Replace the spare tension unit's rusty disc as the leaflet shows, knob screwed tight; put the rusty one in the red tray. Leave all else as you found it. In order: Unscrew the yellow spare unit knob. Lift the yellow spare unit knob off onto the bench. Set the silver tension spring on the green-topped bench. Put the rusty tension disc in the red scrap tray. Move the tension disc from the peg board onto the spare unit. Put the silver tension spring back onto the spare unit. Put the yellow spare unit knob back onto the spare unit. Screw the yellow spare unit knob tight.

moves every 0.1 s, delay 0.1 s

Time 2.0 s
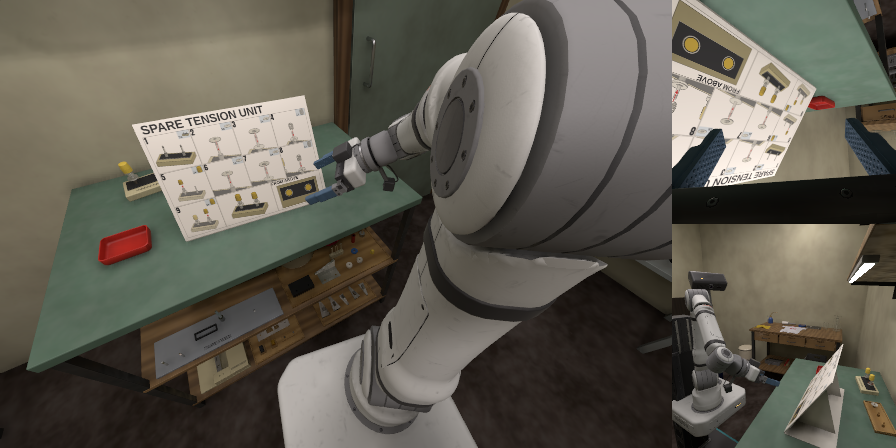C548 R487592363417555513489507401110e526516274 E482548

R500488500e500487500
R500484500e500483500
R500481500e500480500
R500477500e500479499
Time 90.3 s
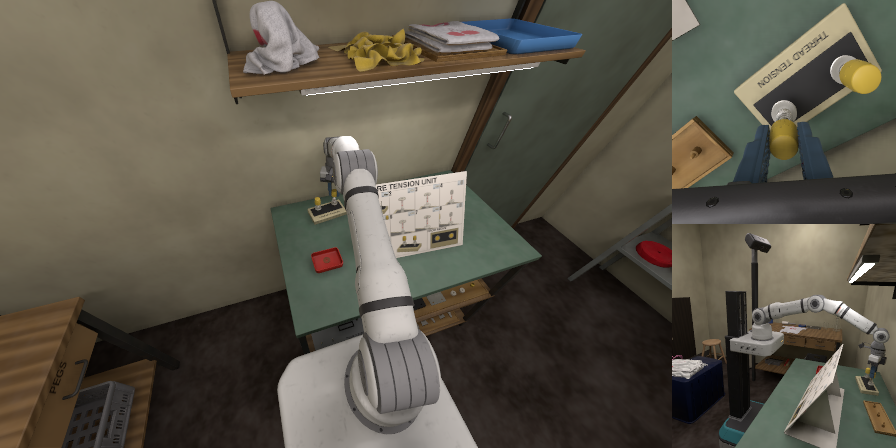C548 R500681453500600500401500514024e512588368 E482548

R499505499
R500505499
R500504500500499500500
R500503500
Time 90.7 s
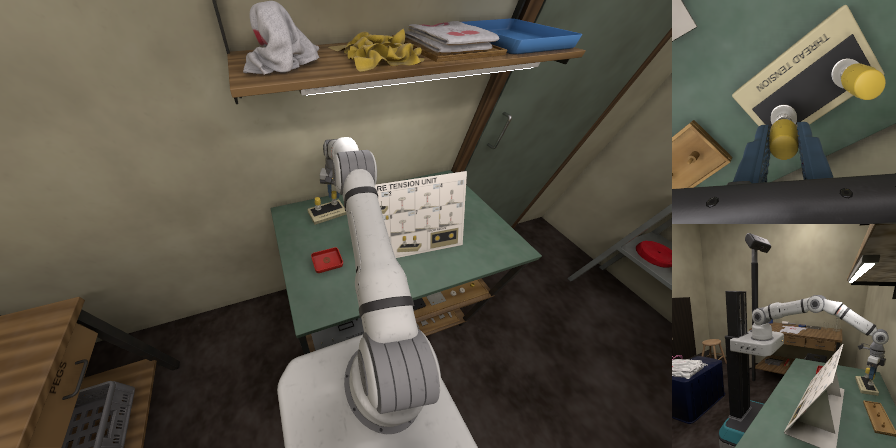C548 R499683453500600500401500514024e512588368 E482548

hold
hold
R500500500500523500500
R500501500500546500500
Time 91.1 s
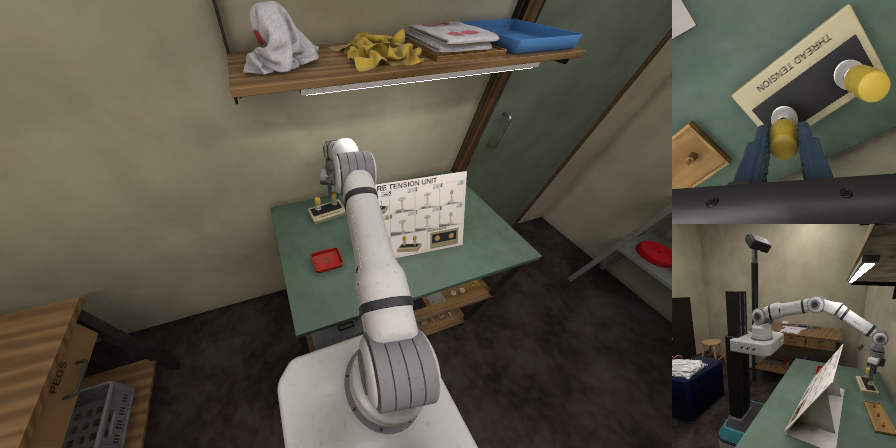C548 R499684453500600500401500514024e512589368 E482548

R500501500500554500500
R500501500500554500500
R500501500500555500500
R500501500500555500500
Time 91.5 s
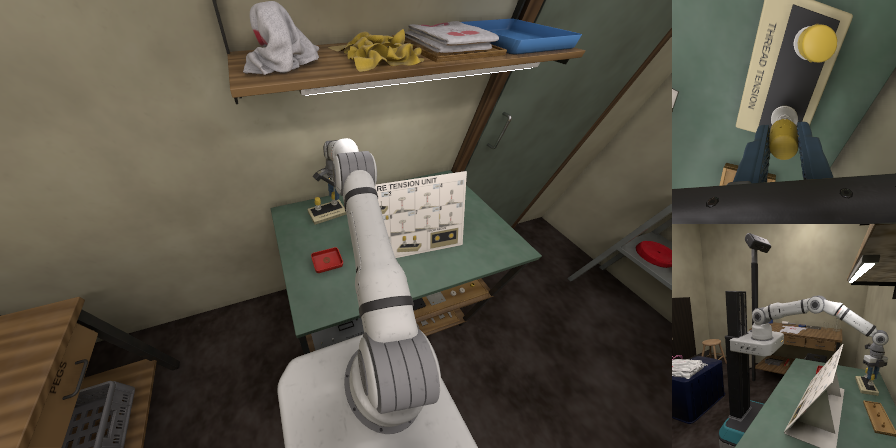C548 R499684453500600500436500576024e512589368 E482548

R500501500500555500500
R500501500500555500500
R500501500500554500500
R500501500500554500500
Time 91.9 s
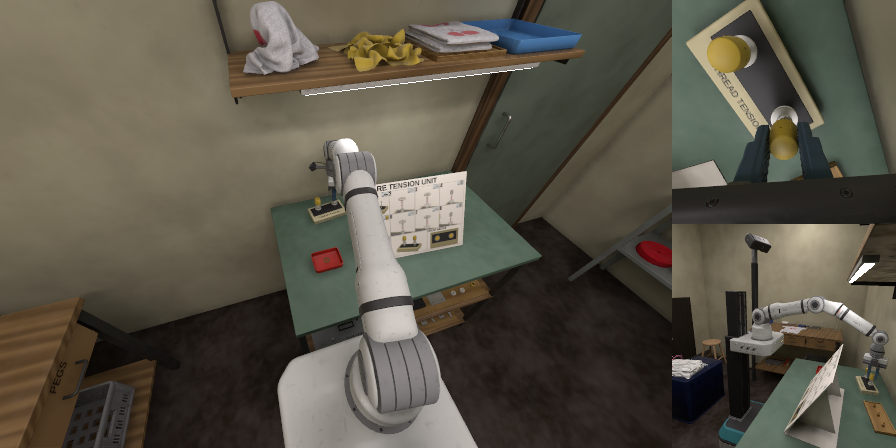C548 R499684453500600500512500599024e512589368 E482548

R500501500500555500500
R500501500500555500500
R500501500500555499500
R500501500500555499500
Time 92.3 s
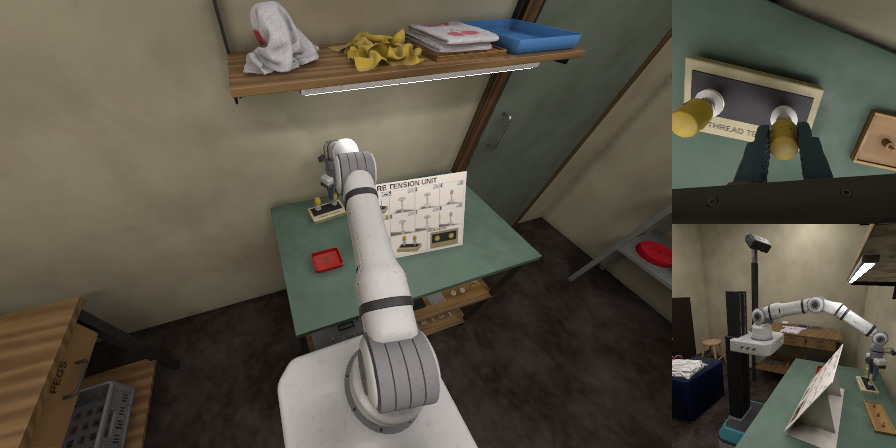C548 R499684453499600500580500560024e512589368 E482548

R500501500500555500500
R500501500501554500500
R500501500501554499500
R500501500500555500500
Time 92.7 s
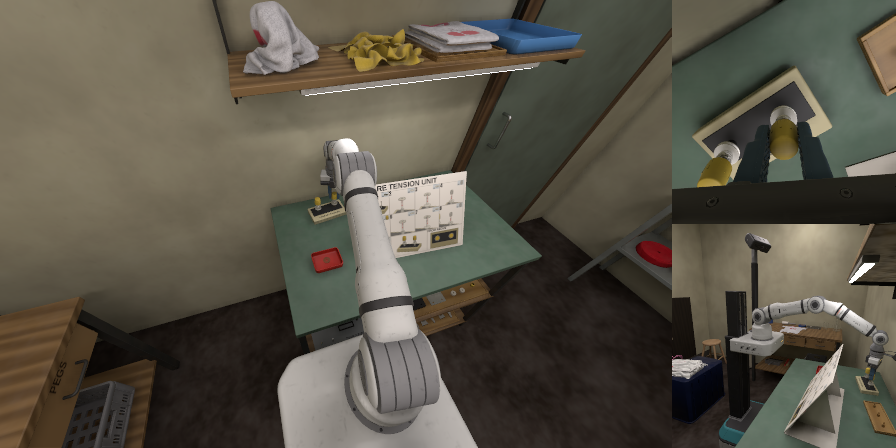C548 R499684453500600500598500482024e512589368 E482548

R500501500500555500500
R500501500500555500500
R500501500500555500500
R500501500500555500500
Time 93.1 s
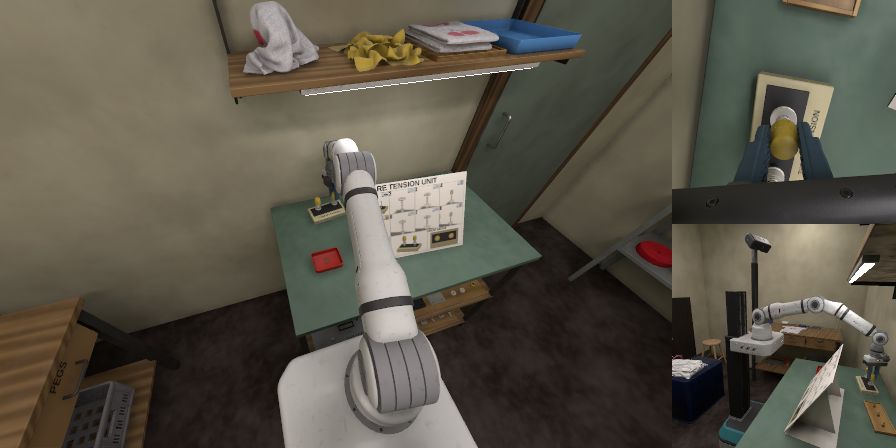C548 R499684453500600500554500416024e512589368 E482548

R500501500500554500500
R500501500500554500500
R500501500500555500500
R500501500500548500510
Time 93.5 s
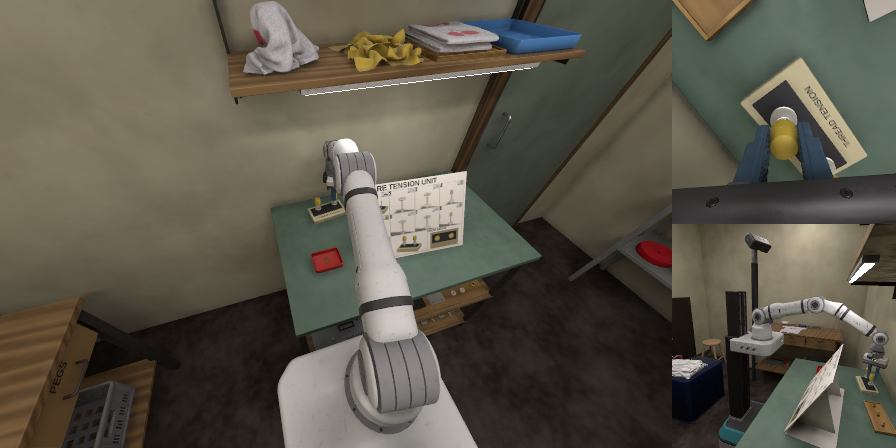C548 R499684453500600500477500403024e512589368 E482548

R500501500500509500500
R500501500500468500500
R500501500500448500500
R500500500500444500500
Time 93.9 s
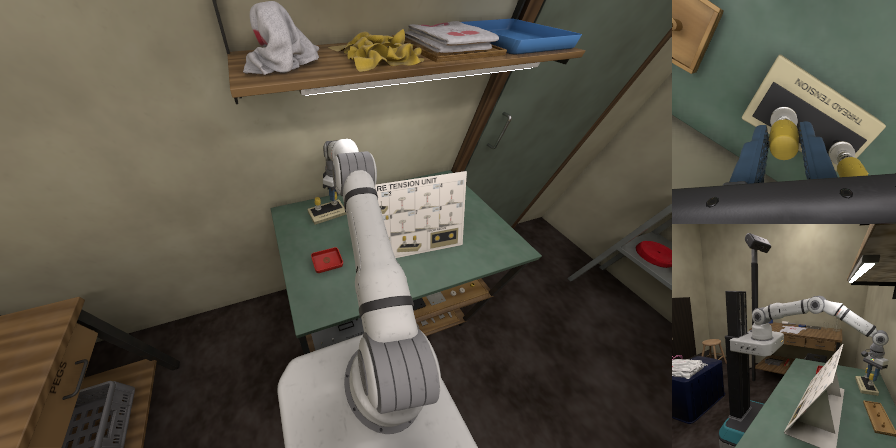C548 R499685453500600500461500408033e512589368 E482548

R500499500500444500500
R500499500500445500500
R500499500500445500500
R500499499500444500500
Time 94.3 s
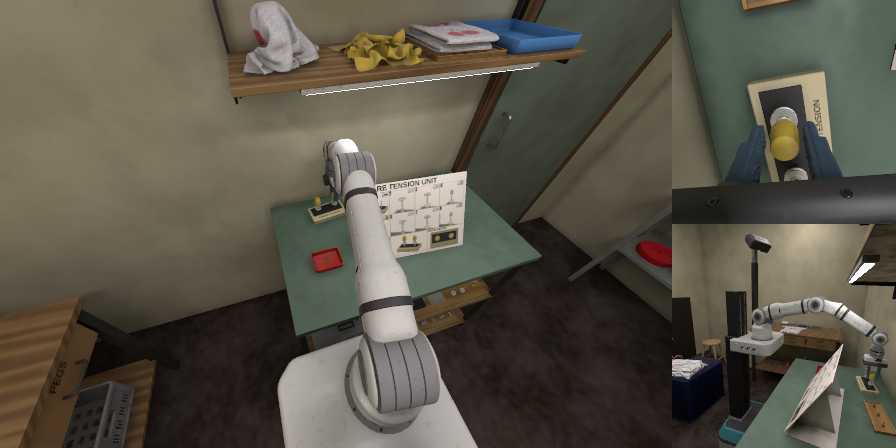C548 R499685453500600500541500409034e512589368 E482548

R500500499499444500500
R500500500499445500500
R500500500500445500500
R500499500500445500500
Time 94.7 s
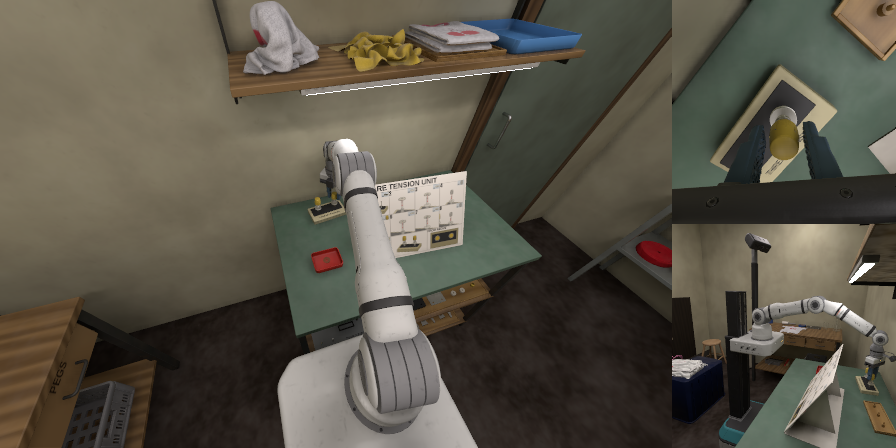C548 R499685453500600500595500469034e512589368 E482548

R500499500500445500500
R500500500500444500500
R500500499500444500500
R500499499500445500500
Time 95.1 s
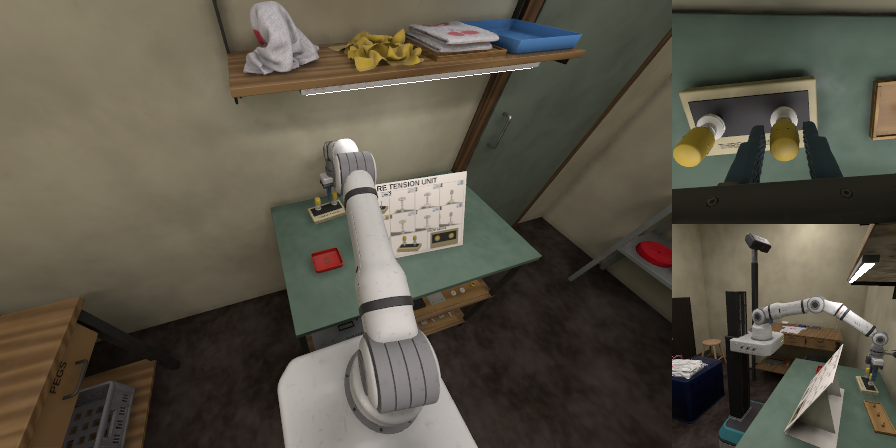C548 R499685453500600500587500549034e512589368 E482548

R500500500500445500500
R500500500500445500500
R500500500499445500500
R500499500500444500500
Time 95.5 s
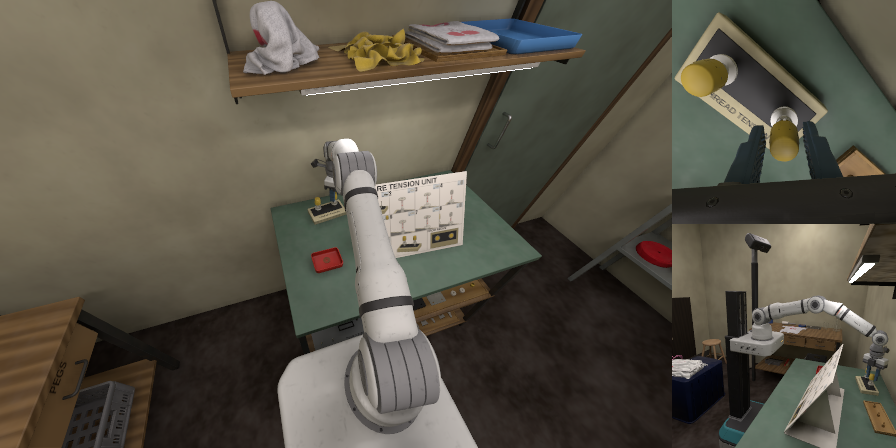C548 R499685453500600500524500597034e512589368 E482548

R500500500500444500500
R500500499500445500500
R500500500500445500500
R500500500500445500500
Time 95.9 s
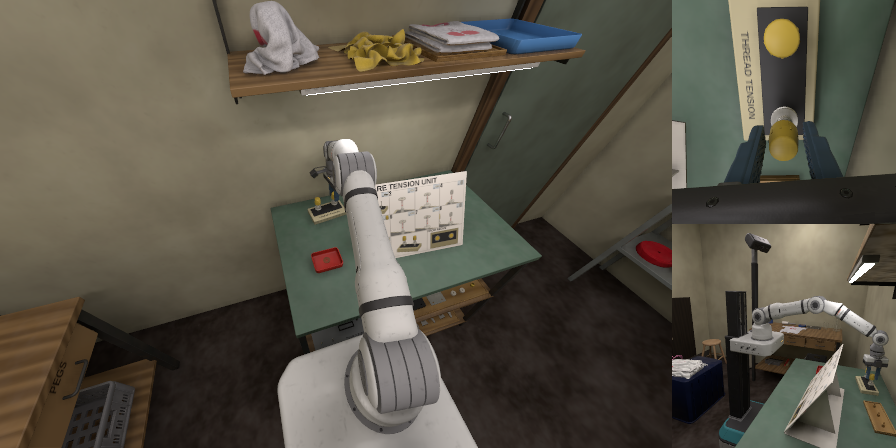C548 R499685453500600500444500583034e512589368 E482548

R500500500500445500500
R500500500500448500500
R500499500500467500500
R500499499500488500500
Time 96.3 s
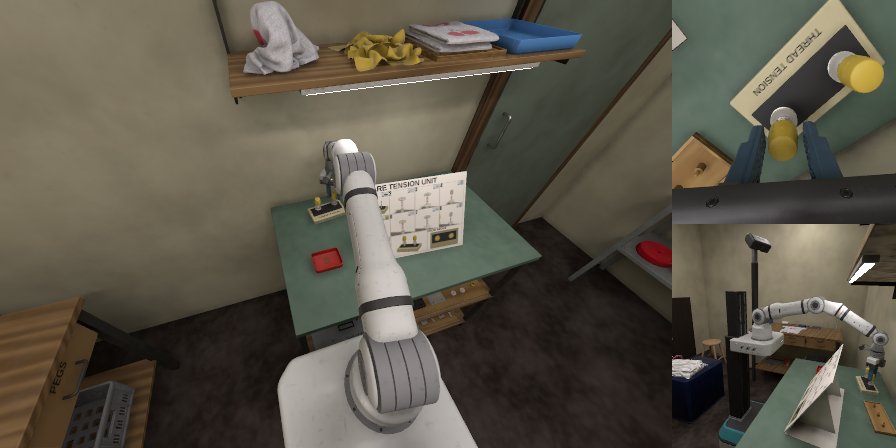C548 R499685453500600500402500517034e512590368 E482548

hold
R500500500500500500466
hold
hold
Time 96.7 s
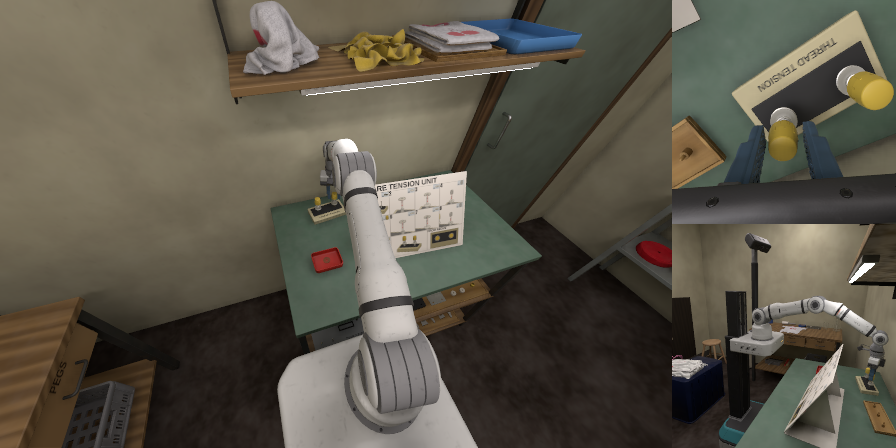C548 R499685453500600500400500507034e512589368 E482548

hold
hold
hold
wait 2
R500500500500523500500
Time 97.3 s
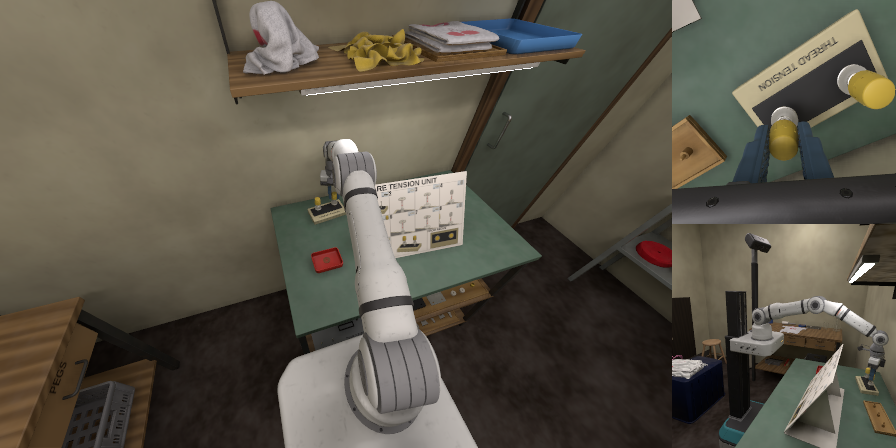C548 R499685453500600500400500507025e511590368 E482548

R500500500500546500500
R500500500501555500500
R500500500501556500500
R500500500500556500500
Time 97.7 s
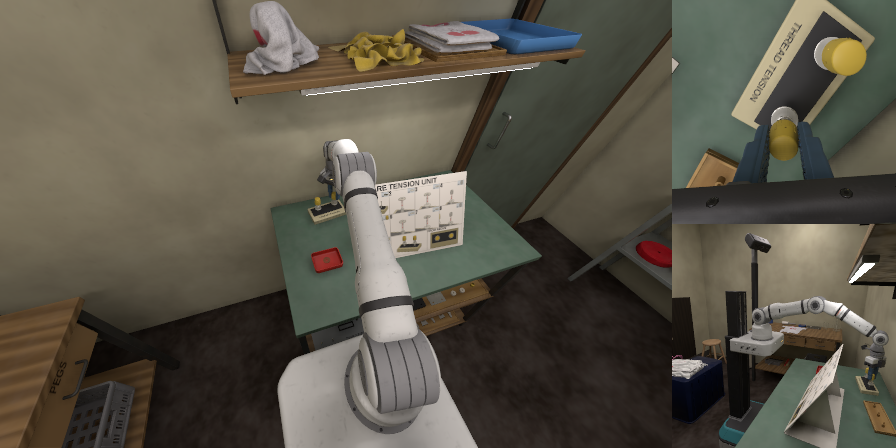C548 R499685453500600500418500557025e512590368 E482548

R499500500500555500500
R499500500501555500500
R499500500501555500500
R499500500500555500500
